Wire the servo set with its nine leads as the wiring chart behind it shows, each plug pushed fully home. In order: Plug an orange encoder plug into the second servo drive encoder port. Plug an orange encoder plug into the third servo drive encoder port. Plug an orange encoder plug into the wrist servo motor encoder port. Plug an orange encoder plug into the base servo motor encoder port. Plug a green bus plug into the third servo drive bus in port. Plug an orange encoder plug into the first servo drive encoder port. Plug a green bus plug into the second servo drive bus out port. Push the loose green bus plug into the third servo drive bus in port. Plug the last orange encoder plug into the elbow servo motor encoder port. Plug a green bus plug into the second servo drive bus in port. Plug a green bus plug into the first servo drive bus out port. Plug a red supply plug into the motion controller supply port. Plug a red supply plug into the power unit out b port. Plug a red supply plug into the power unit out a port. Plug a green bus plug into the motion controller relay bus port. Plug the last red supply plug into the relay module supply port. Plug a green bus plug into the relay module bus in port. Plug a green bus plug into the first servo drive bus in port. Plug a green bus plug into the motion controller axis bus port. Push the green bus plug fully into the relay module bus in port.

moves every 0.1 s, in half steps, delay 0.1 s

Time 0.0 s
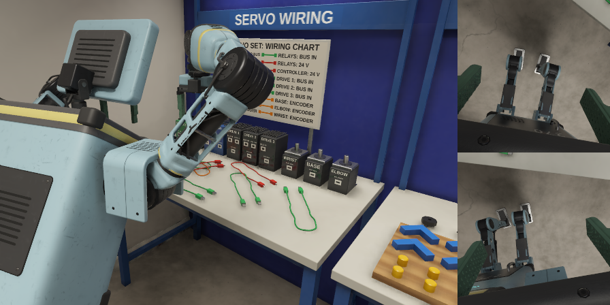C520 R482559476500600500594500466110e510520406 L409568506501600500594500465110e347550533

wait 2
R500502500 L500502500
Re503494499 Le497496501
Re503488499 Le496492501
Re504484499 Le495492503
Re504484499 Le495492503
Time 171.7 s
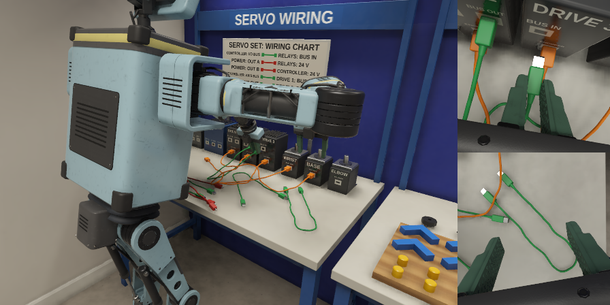C520 R574591496516595526586500449069e558535404 L536617573531588536577499436015e449550581

hold
L500500500
Le502492501
hold
hold
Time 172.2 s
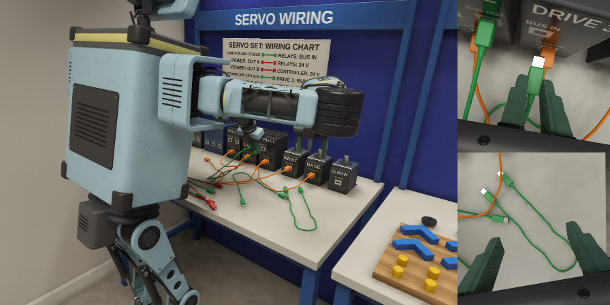C520 R574591495516595526586500449069e558535404 L536617573531588536577499436015e449550581

hold
L503500511
L507500523
L511500525
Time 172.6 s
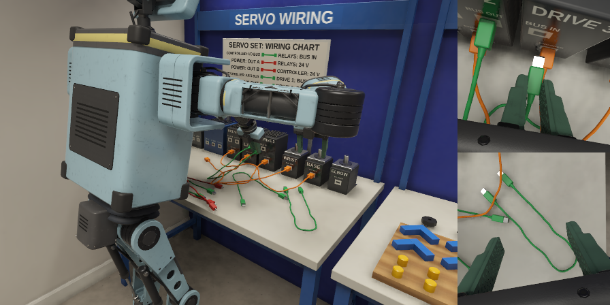C520 R574591495516595526586500449069e558535404 L536617574531588536577499436015e449549581

L513500519
L513500513
L511500512
L513500513
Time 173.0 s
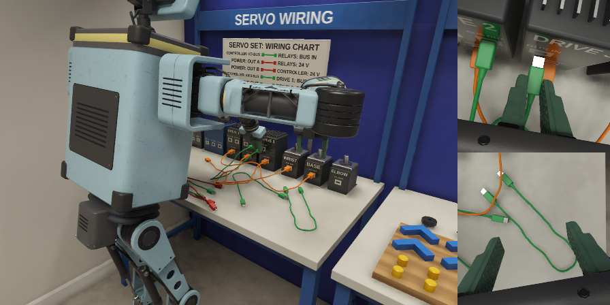C520 R574591495516595526586500449069e558535404 L538617578531588536577499436015e450550580

L514500515
L515500520
L517500520503502499500
L515500520
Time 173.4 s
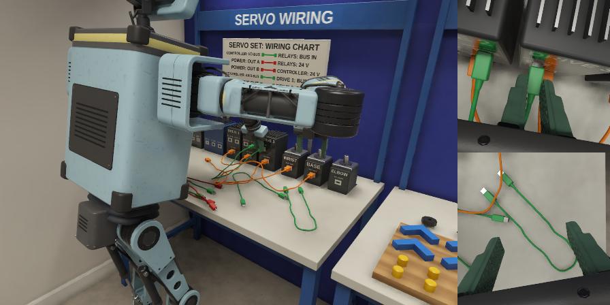C520 R574591495516595526586500449069e558535404 L540617580530589535577499436015e451550579

hold
L506500508
L500500500
L498500499
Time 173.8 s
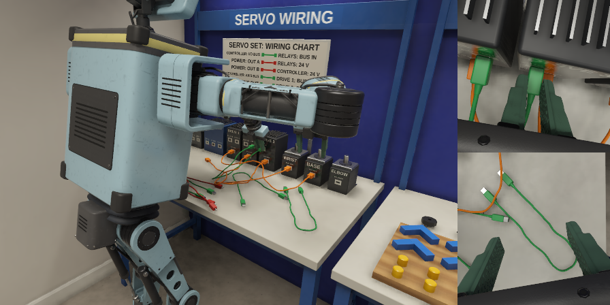C520 R574591495516595526586500449069e558535404 L541617581530589535577500436015e451550578

hold
hold
hold
hold
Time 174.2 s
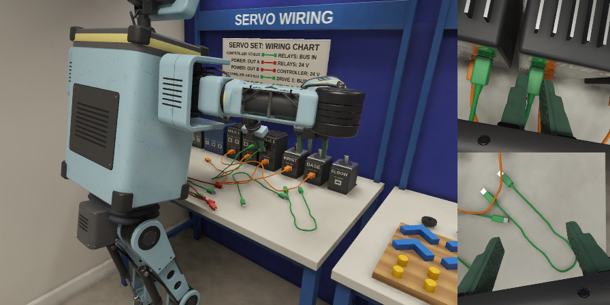C520 R574591495516595526586500449069e558535404 L541617581531588536576500435015e451550579

L500500500500500500514
L500500500500500500510
hold
hold
R489504513502496501469 L497488495
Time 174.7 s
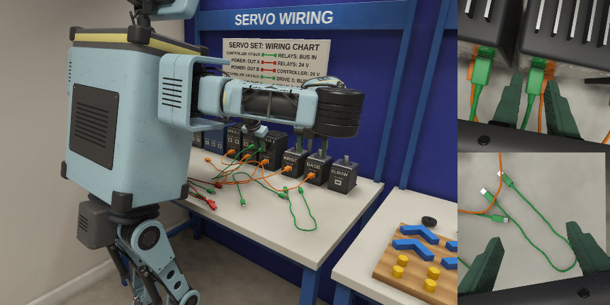C520 R574591495516595526586500449069e558535404 L541617581531588536576500435025e451550579

R469510536503490499500 L491466489e496474513
R447516560503484497500 L478442478e488460523
R430522578503480497500 L460428462e480454529
R422526590504476499500 L437430467497500501500e465456543
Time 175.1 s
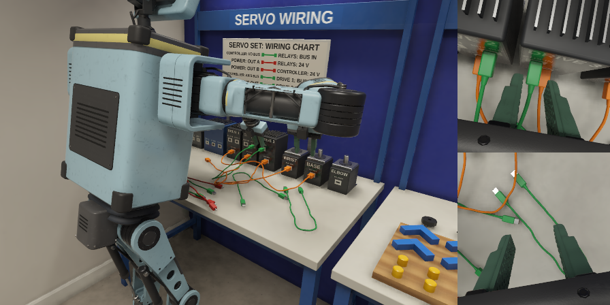C520 R568593503515595529589500455038e561536409 L539610578531588536576500435025e449546582

R419528593504474499500 L412446492497502503500e441464558
R416528595505474497500 L396466521496502505500e419476568
R416524596507474498500 L390480540494502504500e405482566
R416526595504474499500 L388494547494504504500e396488561
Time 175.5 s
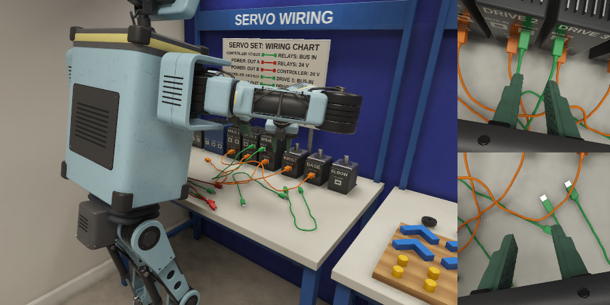C520 R550599523510593534596499473038e568540430 L521597576531588535575500434025e437537594

R416526595504474499500 L389494550496504505500e390488554
R414526594506474500500 L389494550496504505500e387490543
R416526595508474501500 L389494550494504504500e381490535
R416526595506474500500 L388492552494502504500e378490525
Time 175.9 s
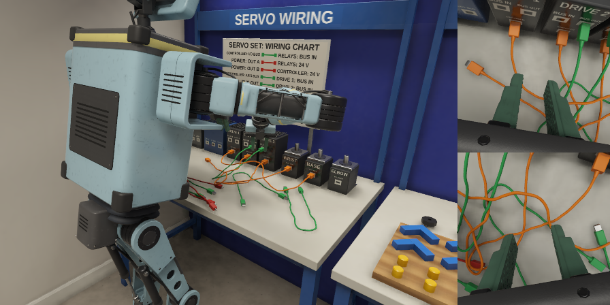C520 R531605544503592539600500492038e568546455 L497596586529590531573500432025e413535606

R415528592506474500500 L389496550496502505500e377492516
R417524593506474500500 L391492550496504505500e374492505
R417526593506474500500 L391494550496504505500e372494494
R416526595506474500500 L391492549496504505500e373494483
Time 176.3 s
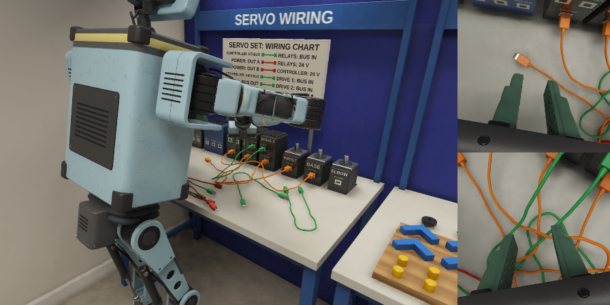C520 R513610564495590543599500512038e560552478 L472594598527592528572500430025e385533609

R416526595508474501500 L391494549494504504500e377496472
R417526593508474502500 L391494549494502504500e382498463
R417526593506474502500 L391492550496502505500
R424536584506478502500 L394494547496504505500
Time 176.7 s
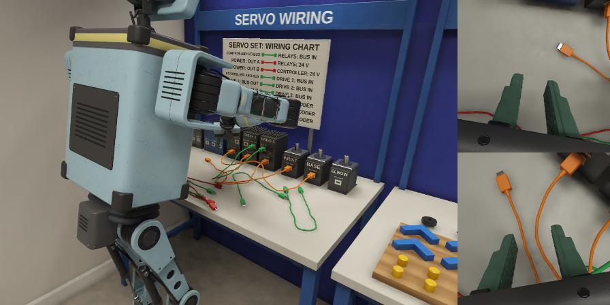C520 R493616585485588545595499532038e546557498 L448592609526594524570499428025e358532603

R435546576506482502500e420524558 L398494547497504503500
R455556555504488501500 L411494540499502504500
R480558529 L431494532499502504500
R499548510502498501500 L457496522
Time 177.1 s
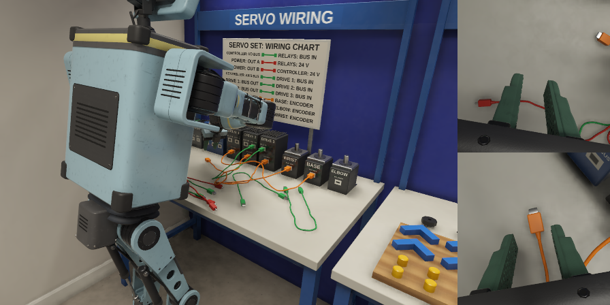C520 R478626601478587544589499545038e529562511 L426591619524595521568500426025e337533592

R505522504 L482500509
hold
hold
hold
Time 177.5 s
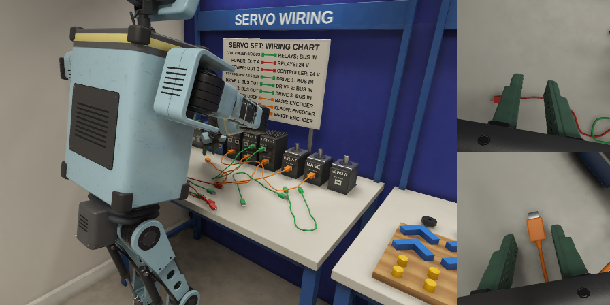C520 R478632603477587545589499546038e525566511 L420591622523595521567500426025e333534588

R501522504501504498500
R499540510499506497500
R496544511
R496532511500502500500
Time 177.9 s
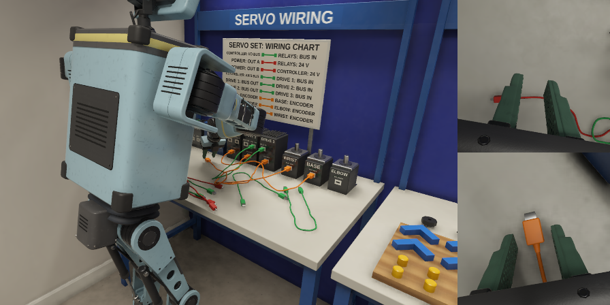C520 R478637604479587545590499544038e522568512 L420591622523595521567500426025e334534589

R498520506
R501510503
hold
hold
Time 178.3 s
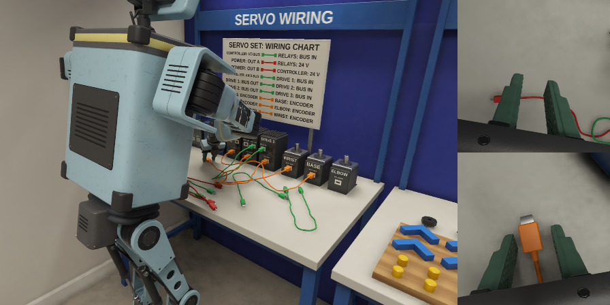C520 R478641605479587545590499543038e518570513 L420591622523595521567500426025e334534589

R498500499500500500461
hold
hold
hold
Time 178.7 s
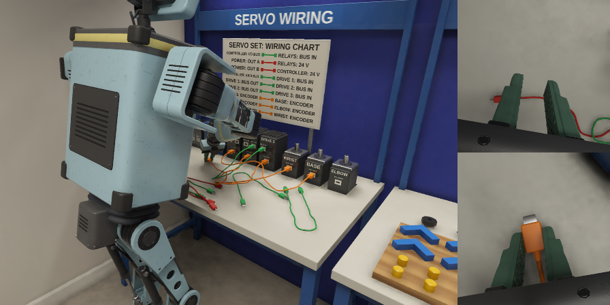C520 R477641605479587545590499543020e518571513 L420591622523595521567500426025e334534589

R501496498
R501478498
R503458499
R503446497e527468501
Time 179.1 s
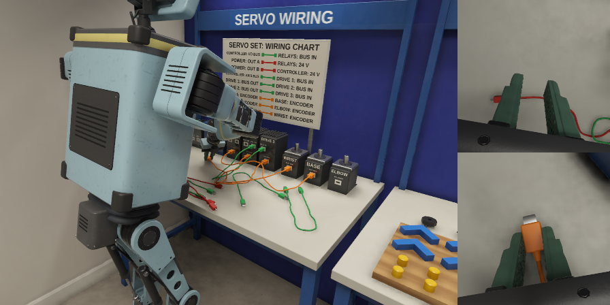C520 R477638605479587545590499543020e520570513 L420591622523595521567500426025e334534589

R502446492e530466499
R502466494
hold
hold
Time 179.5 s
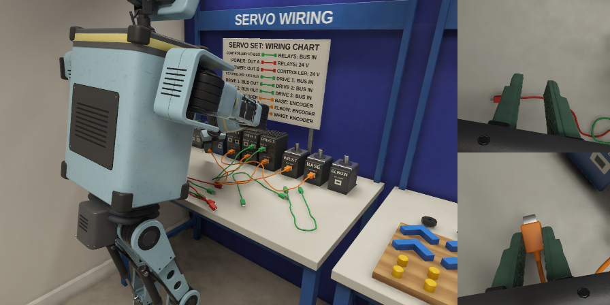C520 R478629604480587545590499543020e525564512 L420591622523595521567500426025e334534589

hold
R511482480500504500500
R524462458500510500500
R538444435500516500500
R545434422500518500500
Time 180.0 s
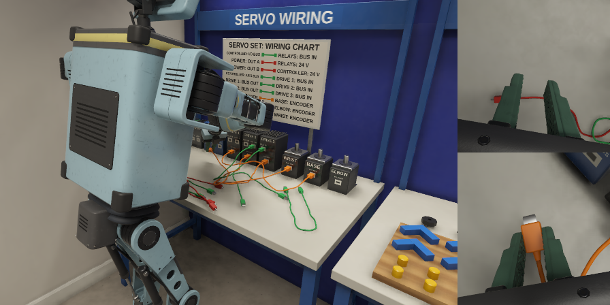C520 R481625600482587546592498540020e531562509 L420591622523595521567500426025e334534589

R548428417500518500500e578462441
R548426417497518501500e571458439
R549426415497520501500e563460436
R550430413498520499500e558462433
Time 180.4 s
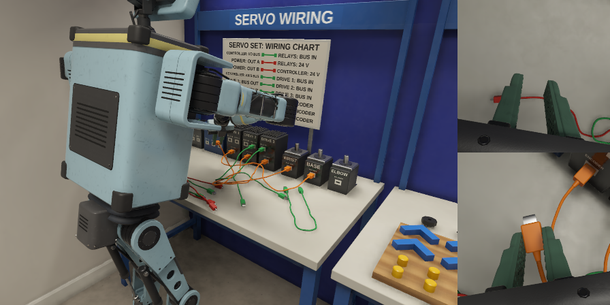C520 R491610582488586549596499526020e548554496 L420591622523595521567500426025e334533588

R558438414498522499500e554466425
R569448413500524500500e551470416
R580468417499524502500e548478404
R591488421497524501500
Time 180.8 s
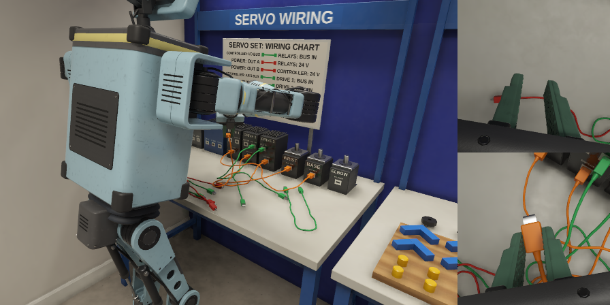C520 R504596563496586551600499510020e560547480 L420591622523595521567500426025e334533589

R598506425498524499500
R602518428500526500500
R603522431500526500500e513496391
R602522433498524499500e505490394
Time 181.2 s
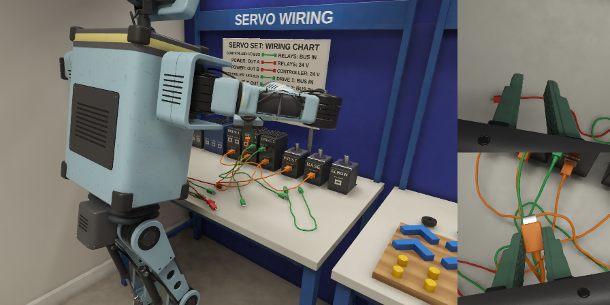C520 R525596546505586550600499491020e568546456 L420591622523595521567500426025e334534589

R602524433498524499500e498492398
R602526433500524500500e491492405
R605530436501526498500e488492414
R608530441501526498500
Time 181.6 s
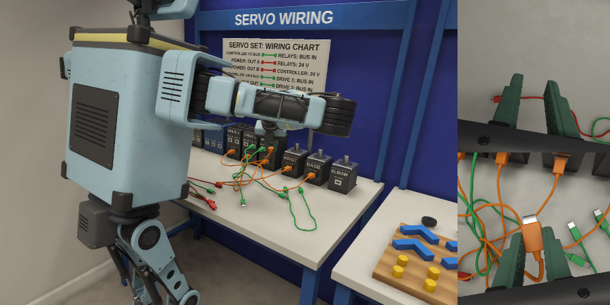C520 R547602532514586548596500473020e567544433 L420591622523595521567500426025e334533589

R608536447500526500500
R607542451500526500500
R609546456498526499500
R607548462499526497500
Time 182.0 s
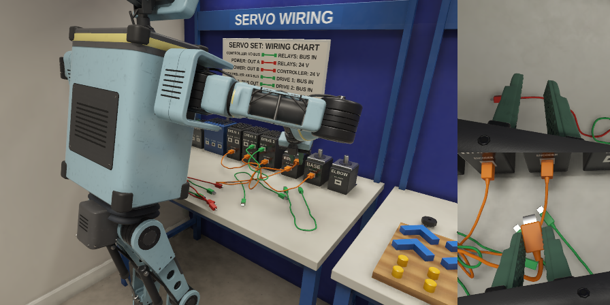C520 R571610520523586545589500454020e564544420 L420591622523595521567500426025e334533589

R603550469501524498500
R593552480500520500500
R573552503500514500500e510514535
R554554522
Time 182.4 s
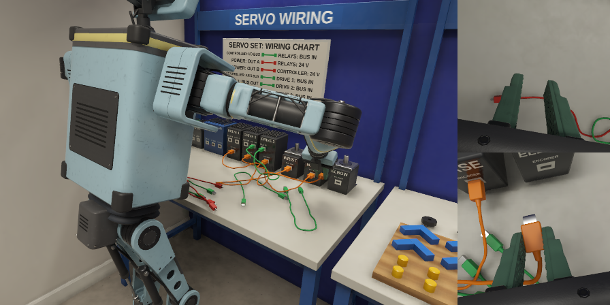C520 R594621513531586540579500439020e564546420 L420591622523595521567500426025e334533589

R539546530501502498500
R527536528
R513522517
hold
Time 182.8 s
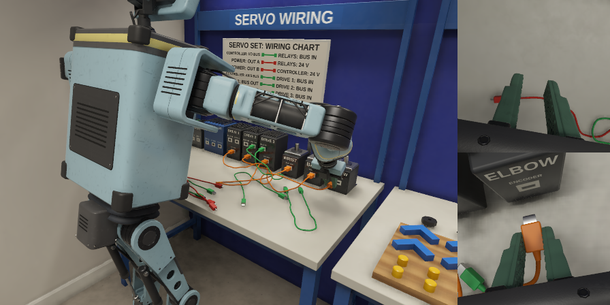C520 R603631519532586539577500437020e566551430 L420591622523595521567500426025e334534589

hold
hold
R513498504497500501500
R526498511
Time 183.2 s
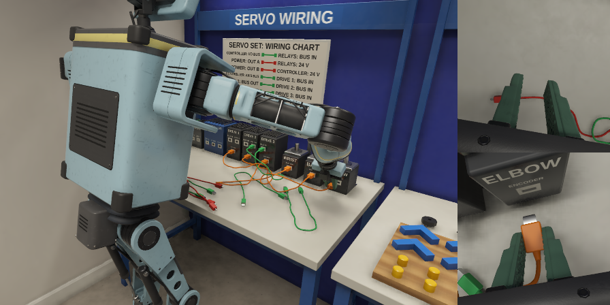C520 R603632520532586539577500437020e566551431 L420591622523595521567500426025e334534589

R525500514497500501500
R516502516
R512500514
R511498512
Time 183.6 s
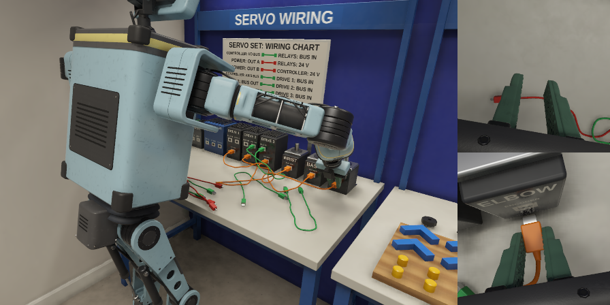C520 R608632522531587538577499437020e566552435 L420591622523595521567500426025e334534589

R510498509
R509500511
R512498514
R515498518
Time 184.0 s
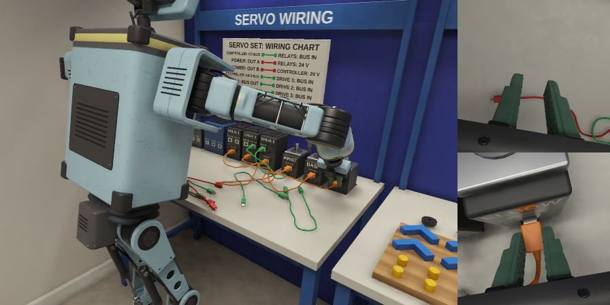C520 R609632525531587537577499437020e567553438 L420591622523595521567500426025e334534589

R516498516
hold
R506498502
R499498496
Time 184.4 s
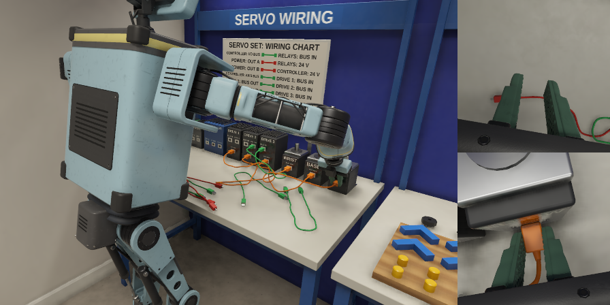C520 R610632526531588537577499437020e567553440 L420591621523595521567500426025e334534589

hold
R499498496
hold
hold
R499498497500500500515
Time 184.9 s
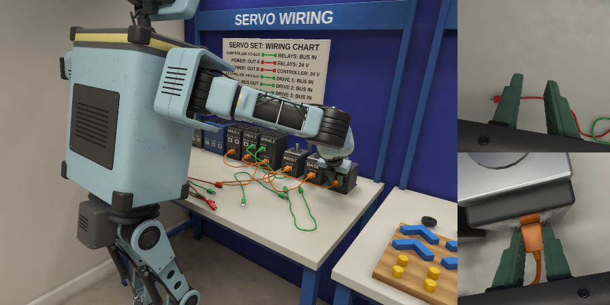C520 R610632526531587538577499437020e567553439 L420591622523595521567500426025e334534589

R499498496500500500510
hold
R498500499
R498498499
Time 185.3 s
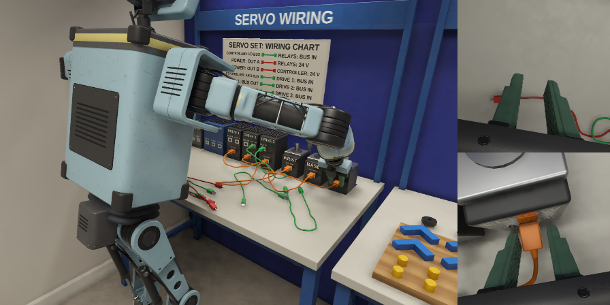C520 R610632525531587538577500437030e567553438 L420591622523595521567500426025e334534589

R494480494
R486456485
R475438468e500462449
R461432451500502500487
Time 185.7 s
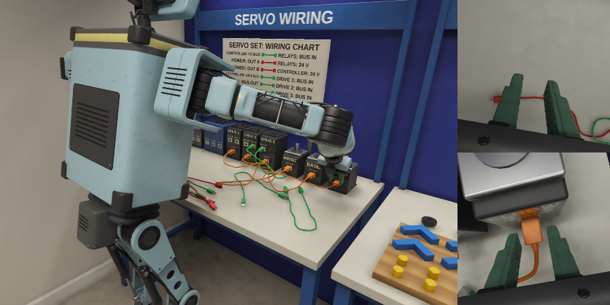C520 R609627524532587538577499437030e567551435 L420591622523595521567500426025e334534589

R446444434500512500500
R436464420499524502500
R433488410499536502500
R431508408500544500500
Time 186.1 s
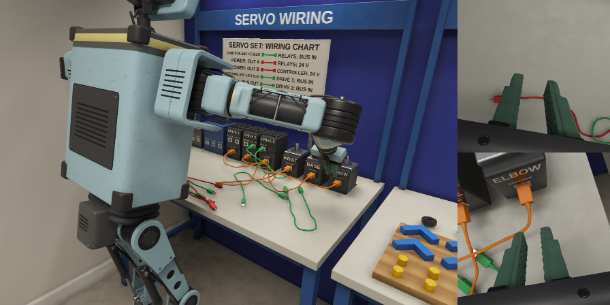C520 R598615510535587535571499430017e564543418 L420591622523595521567500426025e334533589

R430516405500548500500
R432516406500548500500
R432518406500546500500
R430518405500546500500
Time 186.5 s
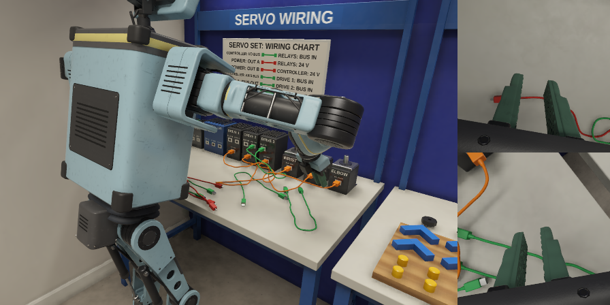C520 R583617489545587521543500410017e558541405 L420591622523595521567500426025e334533589

R429516407500548500500
R431520408500546500500
R446536421498538499500
R463552439498530499500
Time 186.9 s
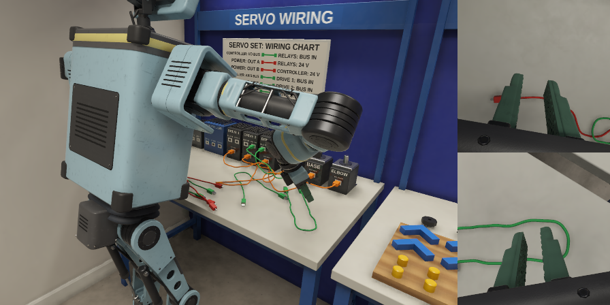C520 R568621469550586505509501400017e554539398 L420591622523595521567500426025e334533589

R483556467499518502500
R501548490
R504530499
hold
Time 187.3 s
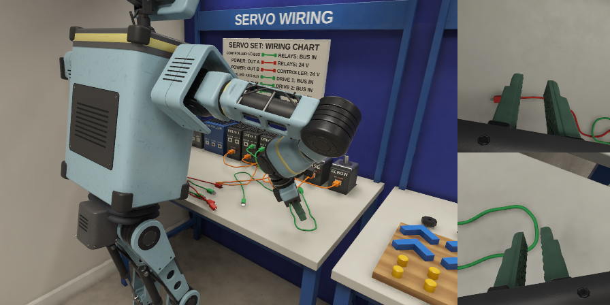C520 R564632460550586498494500400017e555542399 L420591622523595521567500426025e334533589

hold
hold
R500502500500512500500
R499506502500524500500
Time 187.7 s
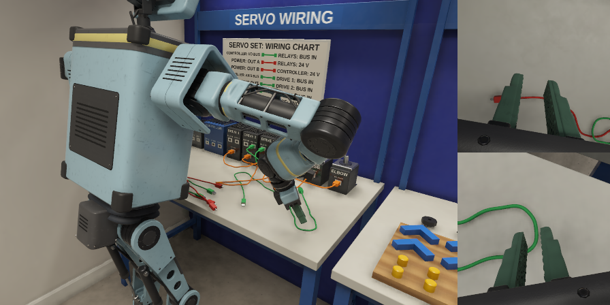C520 R564634460550587497493500400017e555543400 L420591622523595521567500426025e334533589

R499508504500532500500e517516531
R497508503500536500500
R497508503501538498500
R496510501500538500500
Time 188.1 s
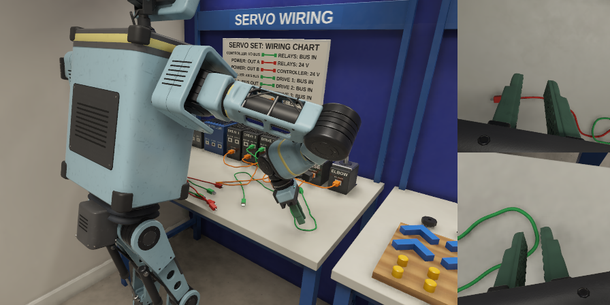C520 R563635461548587485469501405017e558546406 L420591622523595521567500426025e334534589

R497510501500538500500
R497514501500534500500
R501522498500520500500
R506526496
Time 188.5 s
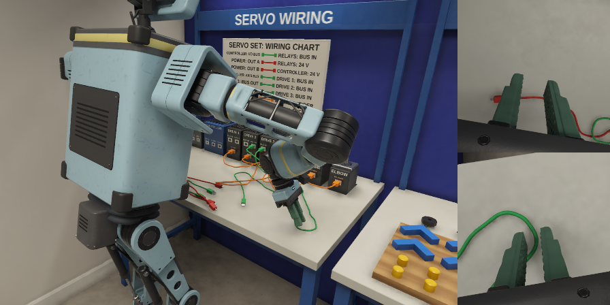C520 R563638461543586473445501416017e560551412 L420591622523595521567500426025e334534589

R505520497
R503510499500500500500
hold
hold
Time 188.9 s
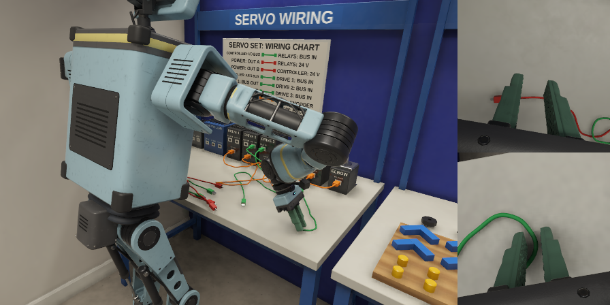C520 R564642460542586473444501417017e560552413 L420591622523595521567500426025e334534589

R500500500500500500483
hold
hold
hold
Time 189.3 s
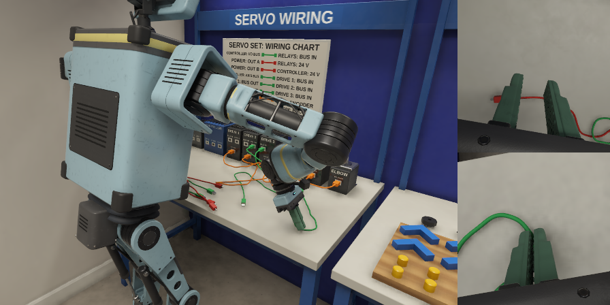C520 R564642460542586473444501417003e560552413 L420591622523595521567500426025e334534589

R499498497
R499488489
R499480479
R497484465
R496494454
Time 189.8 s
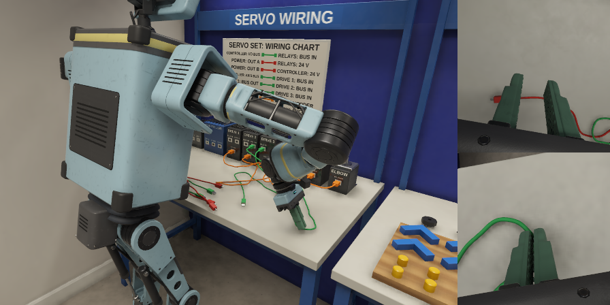C520 R563639458542586473444501417003e560550410 L420591622523595521567500426025e334534589

R497500451
R497500451
R495500450
R497502453
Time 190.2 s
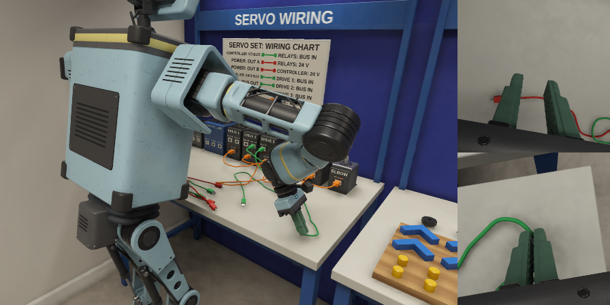C520 R563639448542586473444501417003e556545402 L420591622523595521567500426025e334534589

R499506460
R499510470
R499508483
hold
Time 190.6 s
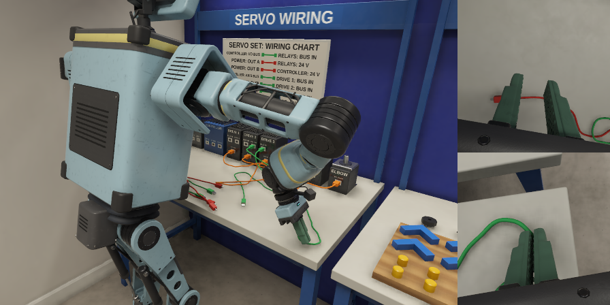C520 R562640439542587473444501417003e553541397 L420591622523595521567500426025e334534589

hold
hold
R500502500500500500517
R499500502
R497482503497500501500
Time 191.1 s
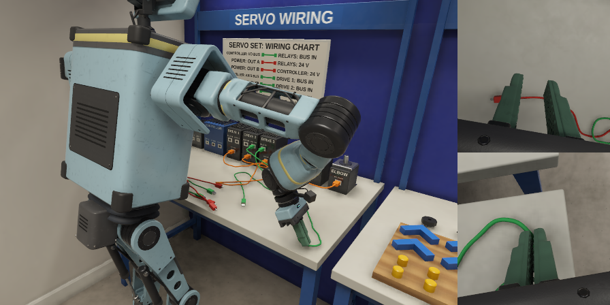C520 R562641438542587473444501417007e553541397 L420591622523595521567500426025e334534589

R494462504
R492448504500500500500
R492442506
R494448504
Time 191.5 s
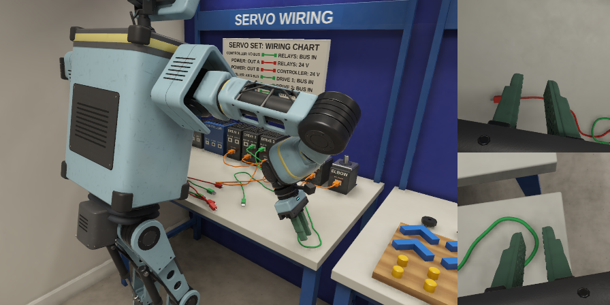C520 R561633439542587472444500417020e552538395 L420591622523595521567500426025e334534589

R495460503
R497478503
hold
hold
